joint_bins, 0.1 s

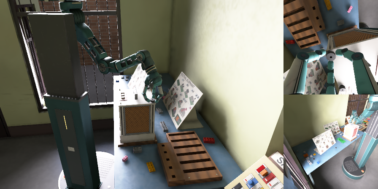R joints 104 35 83 -7 -77 -171, -65 -522 1058, 0 0 -100, 41 91 0, 33, tips 0 -25 152, 21 12 152, -21 12 152. Torso joints 828. Base. Camera -1011 -712 1565, 86 23 -44, 26 -97 -1

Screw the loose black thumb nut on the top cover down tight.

128 128 128 127 128 130 48 128 130 128 126 127 128 130 127 128 128 128 128 128
